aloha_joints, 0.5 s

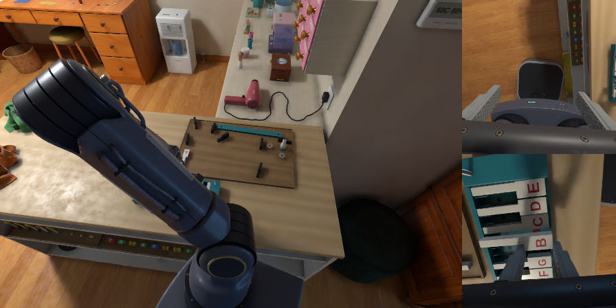R joints -22 42 -65 130 53 26 87, 299 -343 839, 0 0 -100, -23 97 0, 39. L joints -37 18 3 86 -16 89 42, 375 43 1175, 0 0 -100, 0 -100 0, 110. Torso joints 529. Base. Head -68 52. Camera 1 -71 1536, 23 -57 -79, -93 -37 0
[-0.652, 0.308, 0.048, 1.510, -0.280, 1.556, 0.736, 1.00, -0.383, 0.737, -1.126, 2.269, 0.925, 0.449, 1.524, 0.35, 0.529, 0.000, 0.000, 0.000, -1.190, 0.903]

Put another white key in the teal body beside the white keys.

[-0.652, 0.309, 0.048, 1.508, -0.280, 1.557, 0.736, 1.00, -0.352, 0.757, -1.095, 2.255, 0.940, 0.438, 1.516, 0.26, 0.528, 0.000, 0.000, 0.000, -1.190, 0.903]
